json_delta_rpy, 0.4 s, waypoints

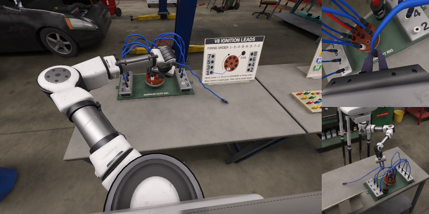R 827 -74 164, 54 3 -84, -26 -94 -20, 15. Base. Head -6 52. Camera 245 -8 609, 61 -6 -79, -11 -99 0

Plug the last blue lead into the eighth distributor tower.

{"arm": {"position": {"x": 48.9, "y": 17.6, "z": 1.1}, "rotation": {"roll": -15.2, "pitch": -10.3, "yaw": 14.7}, "grip": 0.00}, "base": {"forward": -0.2, "left": 0.1, "turn_left": 0.0}}
